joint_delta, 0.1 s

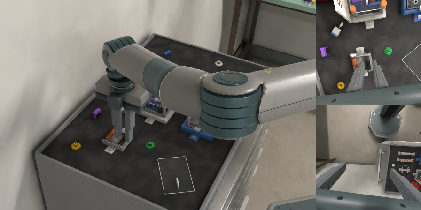R joints -42 137 78 106 -50 101 -116, 471 -224 416, 0 0 -100, 0 100 0, 128. L joints 100 62 -113 89 -85 76 -60, 613 493 36, 0 0 -100, -100 -9 0, 22. Torso joints 790. Base. Camera 121 1153 858, 38 -65 -66, -85 -53 3

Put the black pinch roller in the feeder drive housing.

L489498499498496488501500 B500500500
